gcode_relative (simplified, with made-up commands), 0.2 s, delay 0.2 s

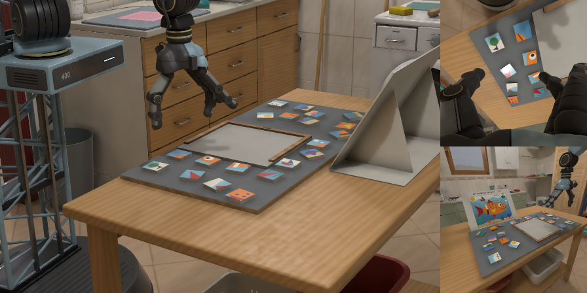R 592 -147 155, 1 2 -100, 51 86 2, 114, tips 0 -73 176, 30 119 162, 0 65 178, -30 119 162. Camera 1407 -1544 667, -43 83 -35, 89 45 -3

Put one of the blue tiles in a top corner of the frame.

G91 G1 X-11.4 Y-4.8 Z-16.8 A0.4 B-0.3 C-10.7 S85.8
M100 (thumb) 0.0 5.0 -0.5
M100 (middle) 0.0 -7.5 -1.1
